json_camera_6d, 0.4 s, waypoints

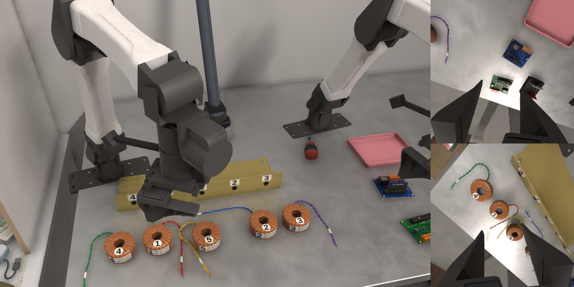R -105 107 650, -2 79 61, 26 -59 76, 75. L 410 50 717, -2 78 63, 92 -23 31, 75. Camera 1465, 0 -78 -63
{"right": {"position": [-0.105, 0.107, 0.650], "rotation": [-0.965, -0.175, 0.197, 0.263, -0.590, 0.764], "gripper": 0.075}, "left": {"position": [0.410, 0.050, 0.717], "rotation": [-0.389, -0.587, 0.710, 0.921, -0.231, 0.313], "gripper": 0.075}}

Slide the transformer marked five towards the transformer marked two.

{"right": {"position": [-0.061, 0.128, 0.667], "rotation": [-0.886, 0.282, -0.368, -0.463, -0.553, 0.692], "gripper": 0.075}, "left": {"position": [0.410, 0.050, 0.717], "rotation": [-0.389, -0.587, 0.710, 0.921, -0.232, 0.313], "gripper": 0.075}}
